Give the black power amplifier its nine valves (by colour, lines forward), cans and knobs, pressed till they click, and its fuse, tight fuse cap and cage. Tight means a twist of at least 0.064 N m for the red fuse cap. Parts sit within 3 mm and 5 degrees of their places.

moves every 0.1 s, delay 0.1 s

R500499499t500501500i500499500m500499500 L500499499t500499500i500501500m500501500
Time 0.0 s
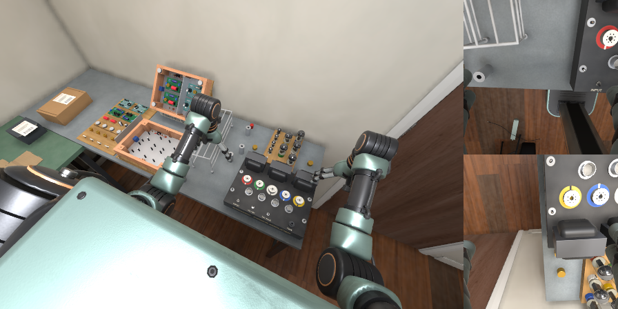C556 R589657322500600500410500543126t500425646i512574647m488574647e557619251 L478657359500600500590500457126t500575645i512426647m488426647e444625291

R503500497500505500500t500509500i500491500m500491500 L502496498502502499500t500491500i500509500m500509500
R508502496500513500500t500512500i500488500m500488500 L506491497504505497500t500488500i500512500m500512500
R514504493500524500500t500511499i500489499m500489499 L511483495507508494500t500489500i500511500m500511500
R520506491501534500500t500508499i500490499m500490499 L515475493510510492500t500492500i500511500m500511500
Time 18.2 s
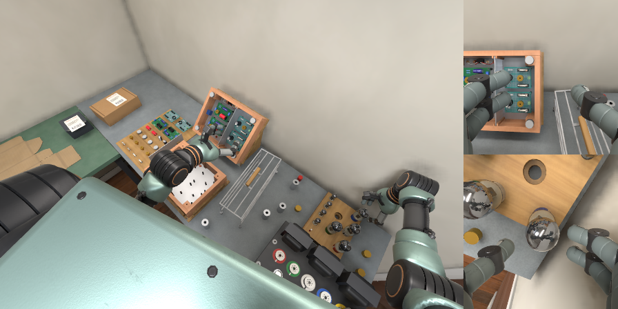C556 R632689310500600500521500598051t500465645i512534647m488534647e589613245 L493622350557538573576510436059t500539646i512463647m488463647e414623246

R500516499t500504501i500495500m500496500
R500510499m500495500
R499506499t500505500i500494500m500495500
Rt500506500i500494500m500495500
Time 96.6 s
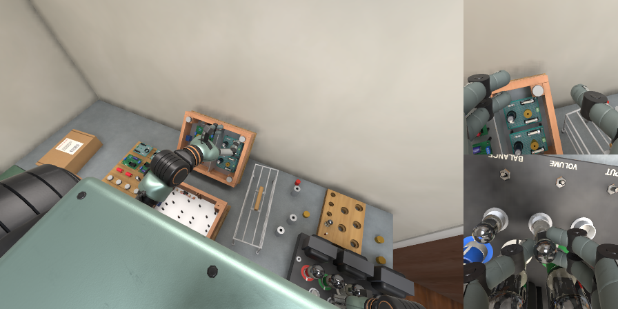C556 R583687236495600501404495526009t500488644i512514646m488514646e568611160 L494622350557538573576510436059t500539646i512463647m488463647e414623247

R500507500
R500506500
R500507500
R499508499
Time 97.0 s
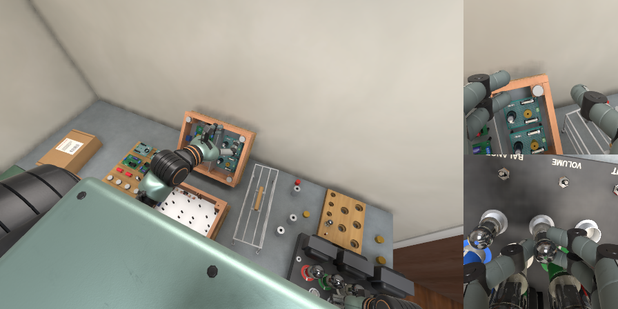C556 R583690236495600501404495526009t500488644i512514646m488514646e567612161 L494622350557538573576510436059t500539646i512463647m488463647e414623247

R500509500
R500511500
R500510499
R500511499t500533479m500469483
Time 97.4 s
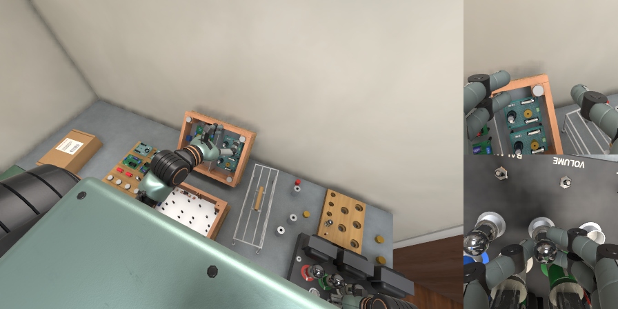C556 R584693236495600502404495526009t500488644i512514646m488514645e565613162 L494622350557537573576510436059t500539646i512463647m488463647e415623247

R500510499t500535476i500470484m500471484
R500512500
hold
R500512499
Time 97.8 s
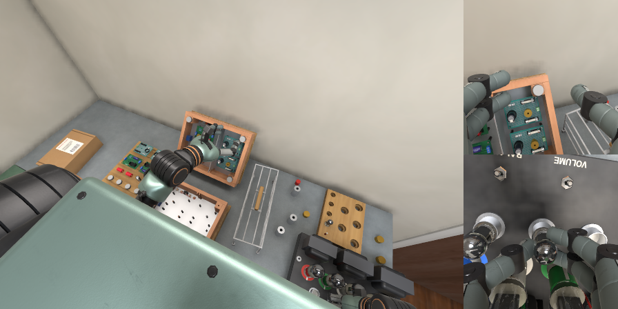C556 R584694237495600502404495526009t500488643i512514645m488514645e565614163 L494622351557537573576510436059t500539646i512463647m488463647e415623247

hold
hold
R500508500499501501500t500519491i500484494m500484494
R500505500t500499500i500499500m500499500
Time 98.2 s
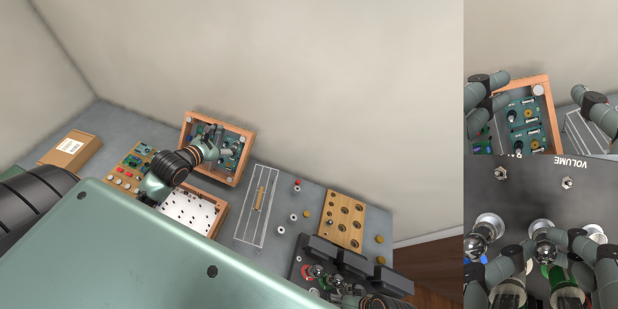C556 R584694236495600502404495526008t500488643i512514645m488514645e566614163 L494622350557537573576510436059t500539646i512463647m488463647e415623247

R500502500t500499500i500501500m500501500
R500500499t500498500i500502500m500502500
Rt500498500i500503500m500503500
R500499500t500498500i500503500m500503500
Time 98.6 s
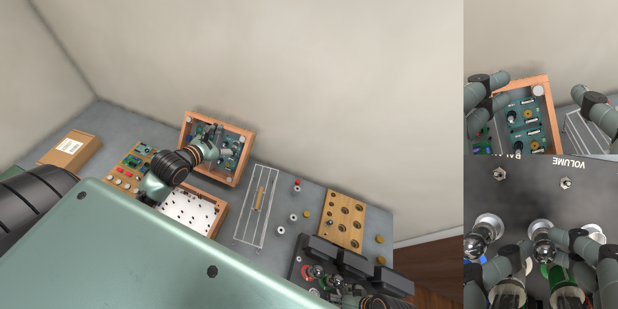C556 R583694236494600501404494526014t500485644i512515646m488516645e565614162 L494622350557538573576510436059t500539646i512463647m488463647e414623247

R500499500t500498500i500503500
R500498500
R500491500500500498500
R500481500499500497500t500498501i500501501m500501501
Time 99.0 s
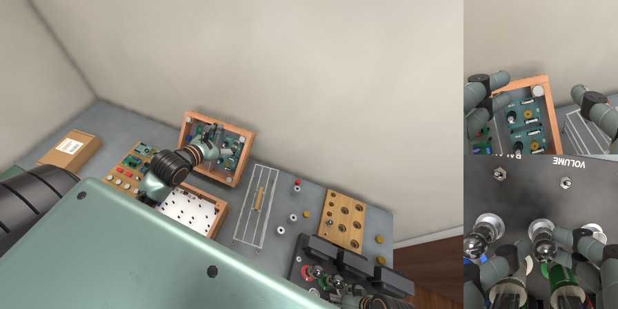C556 R583694236494600501404494527019t500483644i512519646m488518645e565614162 L494622350557538573576510436059t500539646i512463647m488463647e414623247

R500469500499499496500t500497501i500502501m500502501
R501462501t500494501i500504500m500504501
R504459507500499498500m500504500
R507462514500499500500t500496501i500503500m500503500
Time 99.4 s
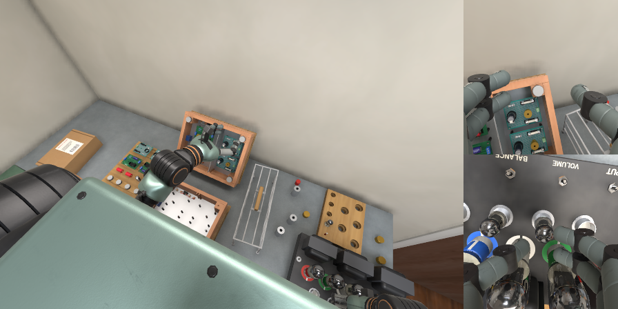C556 R584682236499600500403499526024t500480645i512521646m488520646e569610159 L494622350557538573576510436059t500539646i512463647m488463647e414623247

R510469526m500502500
R513480536
R514494547t500499500
R514503555
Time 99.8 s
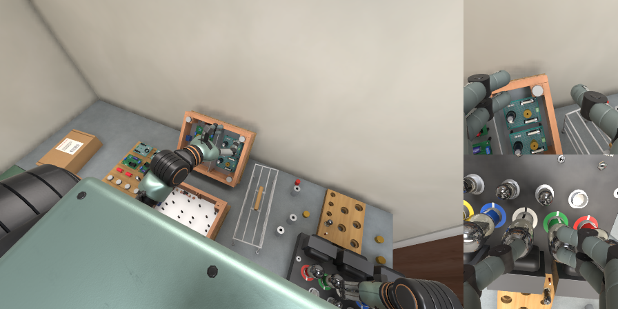C556 R587670246499600501403499525031t500476645i512524646m488523646e576614167 L493622350557538573576510436059t500539646i512463647m488463647e414623247

R513511559500501500500
R514516562
R514520559500501499500
R514523557
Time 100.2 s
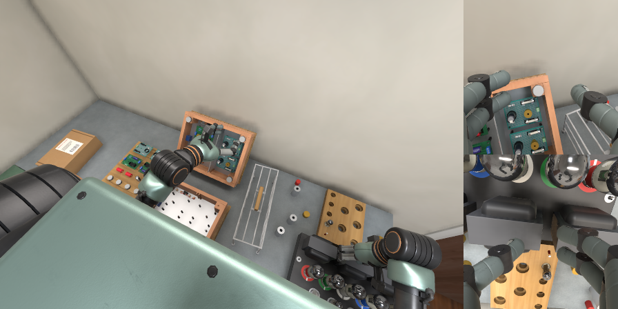C556 R594674270498600500403498526031t500475645i512524646m488524646e567628196 L494622350557538573576510436059t500539646i512463647m488463647e415623247

R513526555
R511527549
R509526541
R507523531
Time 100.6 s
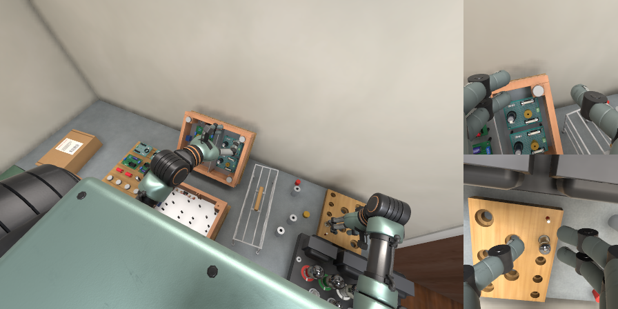C556 R599684293499600500404499526031t500475645i512524646m488524646e565629221 L493622350557538573576510436059t500539646i512463647m488463647e414623246

R505519520
R503515511501500499500
R501508504
hold
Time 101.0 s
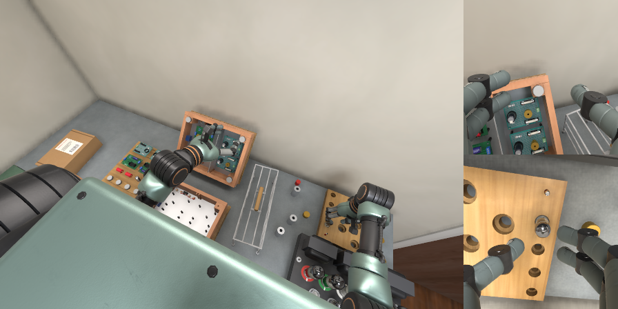C556 R601693302499600500403499526031t500475645i512524646m488524646e567627231 L493622350557538573576510436059t500539646i512463647m488463647e414623246

hold
hold
hold
R500500499
R500503499
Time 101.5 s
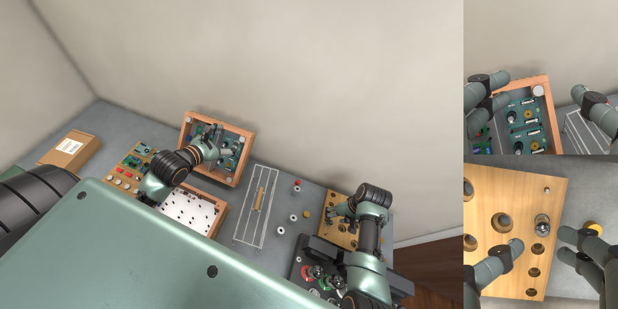C556 R601693303500600500403499526031t500475645i512524646m488524646e566627232 L493622350557538573576510436059t500539646i512463647m488463647e414623246

R500507498499500499500
R500513498
R499520499
R499521499
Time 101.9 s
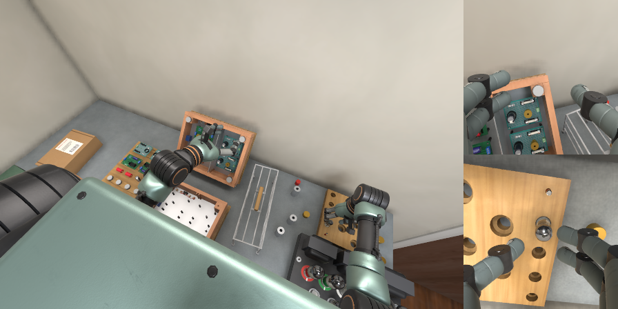C556 R601697303500600499403500526031t500475645i512524646m488524646e566627232 L493622350557538573576510436059t500539646i512463647m488463647e414623246

R500519499
R500514499t500505500i500496500m500496500
R500509499
R500504499i500496500m500496500
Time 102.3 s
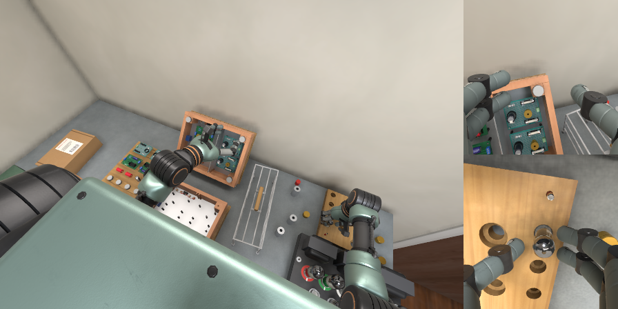C556 R601705303500600499403500526030t500476645i512523646m488523646e567626234 L493622350557538573576510436059t500539646i512463647m488463647e414623246

Rt500505500i500496500m500496500
Ri500496500m500496500
Rt500505500i500496500m500496500
Rt500505500i500496500m500496500
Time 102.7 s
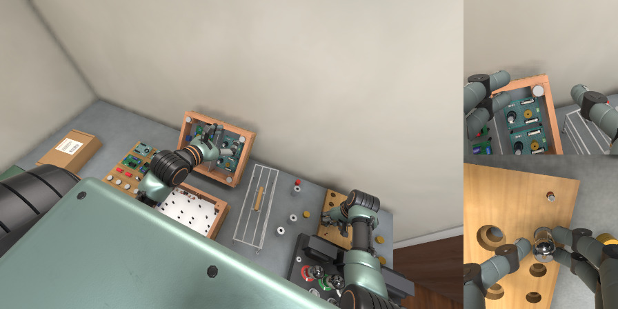C556 R601706303500600499403500526018t500482645i512518646m488518646e567626234 L493622350557538573576510436059t500539646i512463647m488463647e414623246

Rt500505500i500496500m500496500
Rt500501500i500499500m500499500
Rt500515493i500489496m500488496
Rt500529482i500477489m500477489
Rt500538473i500469483m500469483
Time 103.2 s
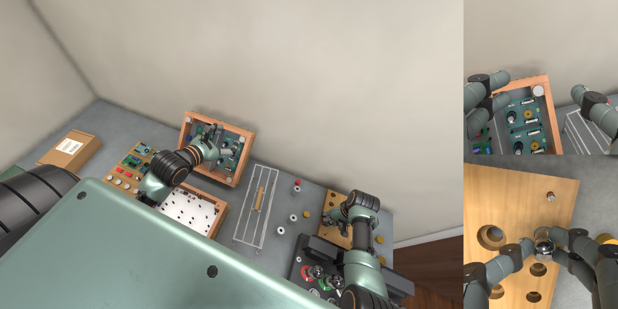C556 R601706303500600499403501526013t500486646i512515647m488516647e567626234 L493622350557538573576510436059t500539646i512463647m488463647e414623246

Rt500536475m500469483
Rm500468483
Ri500469483
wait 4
R500491498
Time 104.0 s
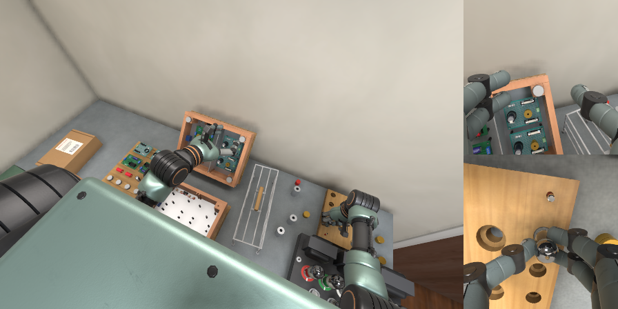C556 R601706303500600499403500526009t500488644i512514646m488515646e567626234 L493622350557538573576510436059t500539646i512463647m488463647e414623246

R501481498
R502471493500499500500
R502465488500498501500
R504459479500497501500
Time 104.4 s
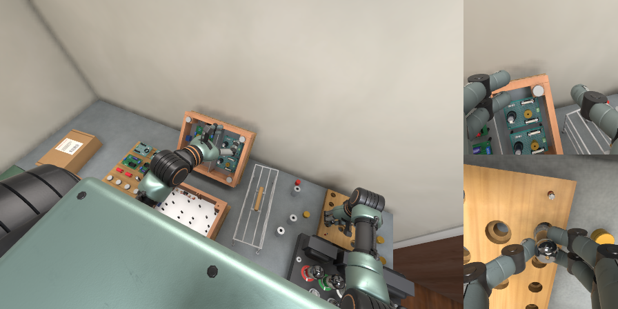C556 R602699302500600500403501526009t500488644i512514646m488515646e567627231 L493622350557538573576510436059t500539646i512463647m488463647e414623246

R507455471500495500500t500534477m500468482
R509455465500494501500
R509460465500494501500
R508467470500495501500
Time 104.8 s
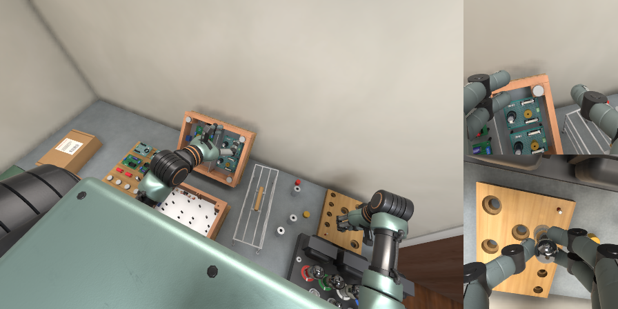C556 R604682291500600500402500520009t500488644i512514646m488515646e570629219 L493622350557538573576510436059t500539646i512463647m488463647e414623246

R506474476500496501500
R505482482499497501500
R503487487
R501493493500499500500
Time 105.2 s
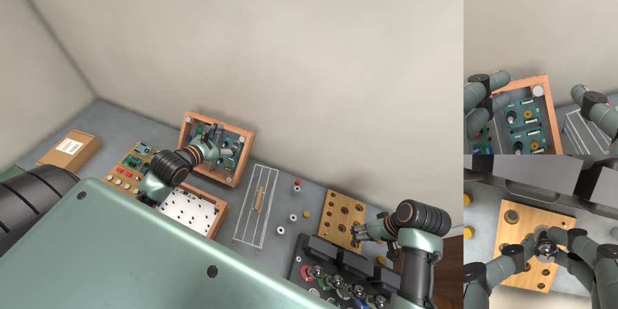C556 R607671282499600501401499514009t500488644i512514646m488515646e577627209 L493622350557538573576510436059t500539646i512463647m488463647e414623247

hold
hold
hold
hold
hold
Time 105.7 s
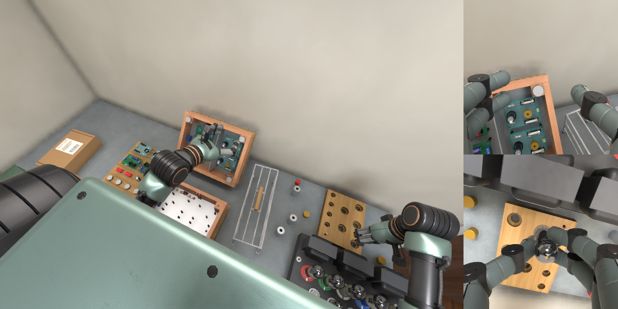C556 R607669279499600500401499513009t500488644i512514646m488515646e579627207 L493622350557538573576510436059t500539646i512463647m488463647e414623246

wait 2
R499500499 B499503498
B497511493
B494523485
R496497500500500500500 B492536477
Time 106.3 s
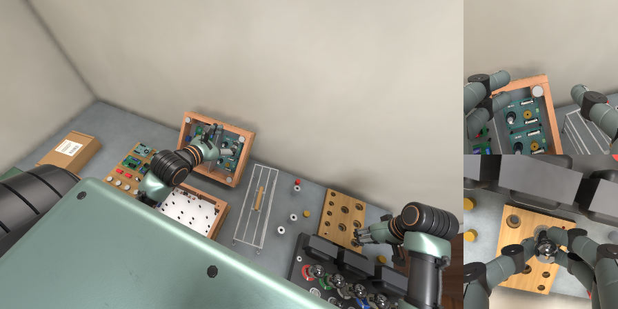C556 R607670280498600500401498513009t500488644i512514646m488515646e578627208 L493622350557538573576510436059t500539646i512463647m488463647e413623246

Rt500533478m500468481 B490547471
B488556466
B486562462
B485564460
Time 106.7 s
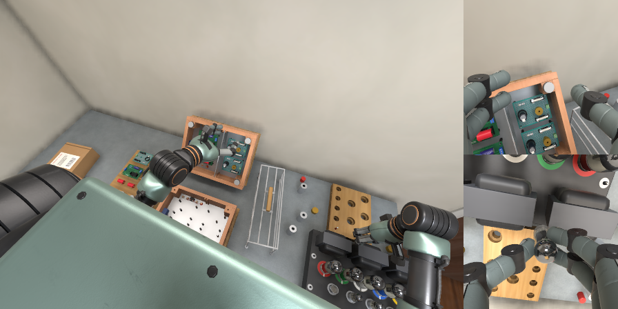C556 R606669280498600500401498513009t500488644i512514646m488515646e581627208 L493622350557538573576510436059t500539646i512463647m488463647e416622245

R501500499 B486564459
B487564459
B488558463
B489551468
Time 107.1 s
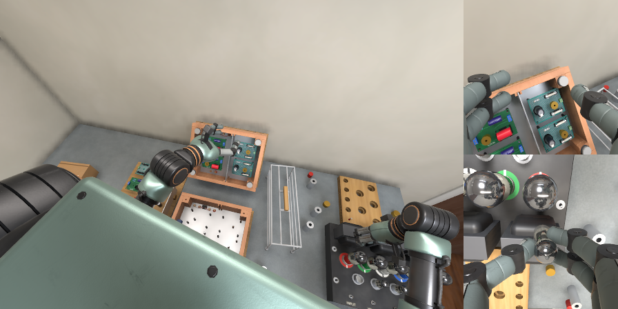C556 R607669280498600500401498513009t500488644i512514646m488515646e582627208 L494622350557537573576510436059t500539646i512463647m488463647e417623245

B490543473
B492532479
B495520487
hold
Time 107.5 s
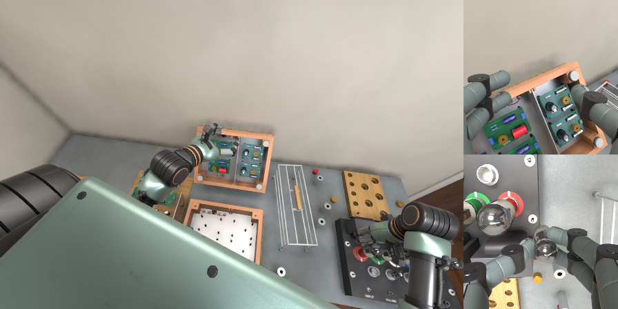C556 R608669279499600500401499513009t500488644i512514646m488515646e582627207 L494623350557537573576510436059t500539646i512463647m488463647e417623245

hold
hold
hold
hold
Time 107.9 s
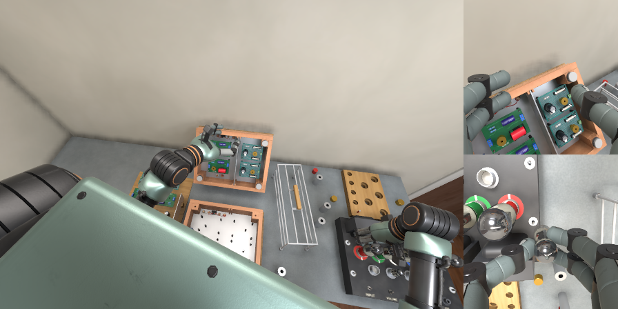C556 R607670280498600500401498513009t500488644i512514646m488515646e578626207 L493622350557538573576510436059t500539646i512463647m488463647e414623246

hold
R499500490500499499500 B500500500
R505504480500498499500
R511509470500496500500
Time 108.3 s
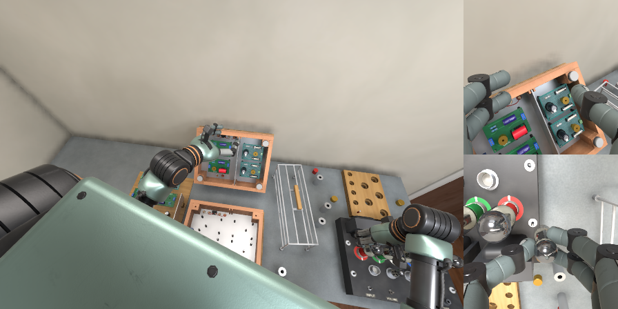C556 R608670277499600500401499512009t500488644i512514646m488515646e580626205 L494622350557538573576510436059t500539646i512463647m488463647e415623246

R517512465500495500500
R524518466500493501500
R530523472500493502500
R532525481500494503500
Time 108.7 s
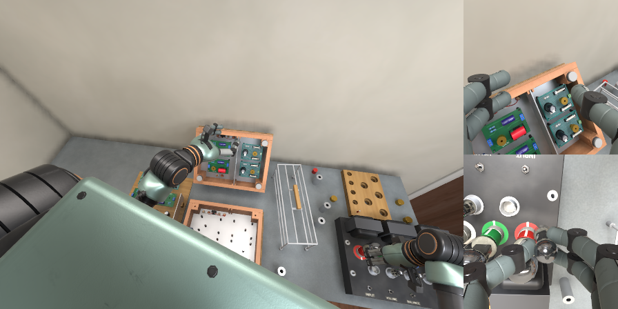C556 R616676265498600500400498503009t500488644i512514646m488515646e588620192 L493622350557538573576510436059t500539646i512463647m488463647e414623247

R528523489500495503500
R520519496500497503500t500533479i500469482m500468481
R513514498
R505507499
